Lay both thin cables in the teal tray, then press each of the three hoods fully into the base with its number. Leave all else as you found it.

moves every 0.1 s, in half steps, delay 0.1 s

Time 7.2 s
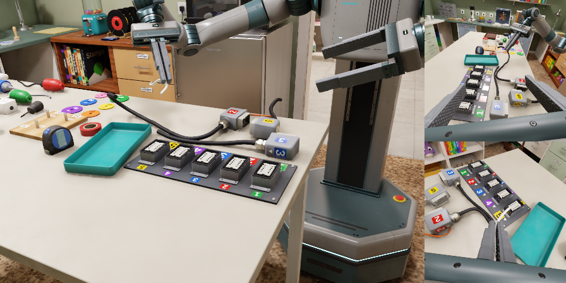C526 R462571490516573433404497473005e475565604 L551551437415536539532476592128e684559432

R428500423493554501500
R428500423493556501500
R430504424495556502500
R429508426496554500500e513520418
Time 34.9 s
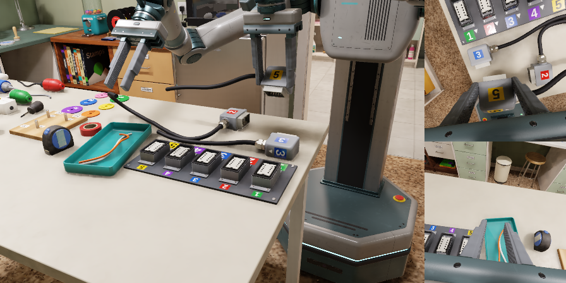C526 R444562459469569434409498541043e477563573 L535569470510599504416506554072e612511451

R661492535512450499540 L526500497525454490500
R664492537512450499517 L526502497527454491500
R664492537512448499500 L526502497528454493500
R666492538512448499500 L523502498527454495500
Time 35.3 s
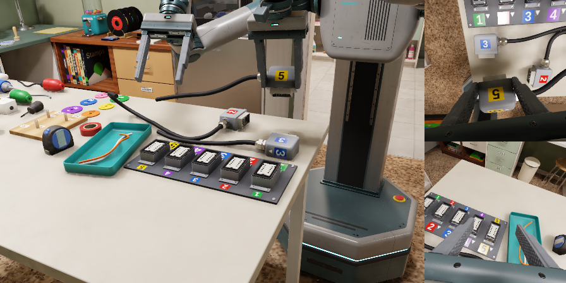C526 R469561465486572432401496516090e476563578 L539570469512597520405505532072e615514448

R663492539512448499500 L523500498526456497500
R664492541512448499500e505504485 L522500500528456498500
R664492541512448499500 L524500501529456500500
R664492541512448499500 L523500502528454502500
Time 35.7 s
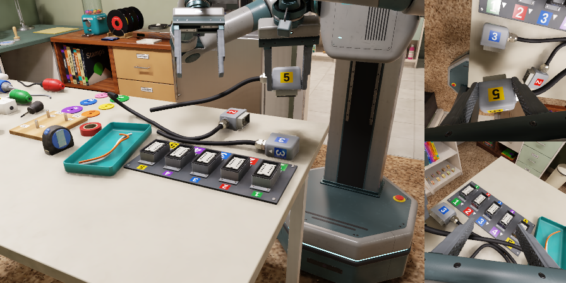C526 R495560471504576436401496488090e476563577 L542570469506593536400504508072e622519442

R663490540512450499500 L524500501527454504500
R663490543512450499500 L521500501527454504500
R659492543512450499500 L519500502528454507500
R654492541510452498500e509486449 L516500503528456507500
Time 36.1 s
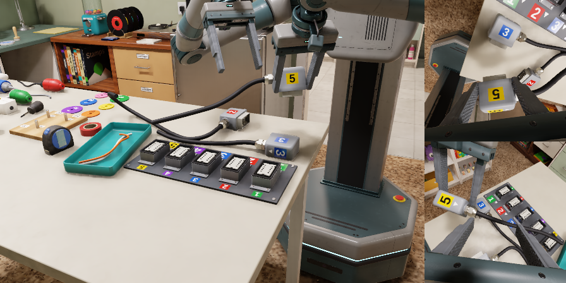C526 R517559477519579442406497465090e477563573 L545571469495588548401502486072e631523437

R629494536510458498500e503476461 L513500504526456510500
R600492528507468499500e501476470 L511498505526456510500
R562494519505480498500e501484480 L508498506524456514500
L505498507524458514500
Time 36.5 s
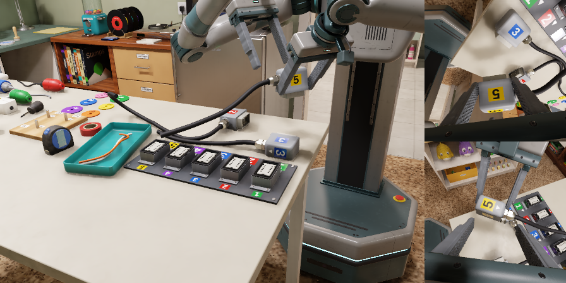C526 R537559482531582452417499445090e478559565 L546572470476578557408501460072e647532431

L504498506521464512500
L505496504515472510500
hold
L503496504505492504500
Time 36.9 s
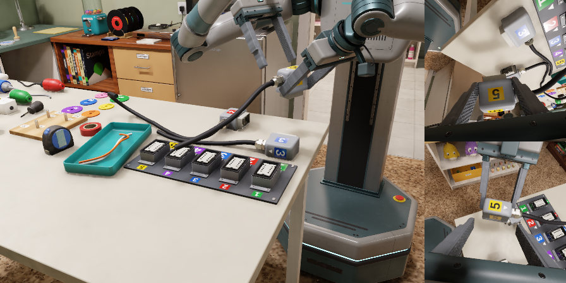C526 R538559483532582453418500443090e478559565 L547572470462571559417501444072e657537429

hold
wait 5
R504500502
hold
hold
